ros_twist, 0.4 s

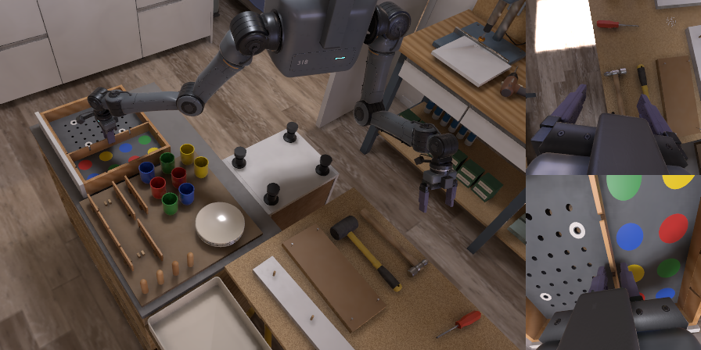R -184 -720 71, 0 0 -100, 94 33 0, 27. L 559 280 305, 50 0 -87, 0 -100 0, 94. Camera 1136 -646 1443, -57 27 -78, 30 95 11

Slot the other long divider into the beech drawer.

right_twist: {linear: {x: 0.094, y: -0.010, z: 0.111}, angular: {x: -0.01, y: 0.00, z: 0.35}}
right_gripper: {position: 0.030}
left_twist: {linear: {x: 0.000, y: 0.000, z: 0.000}, angular: {x: 0.00, y: 0.00, z: 0.00}}
left_gripper: {position: 0.094}
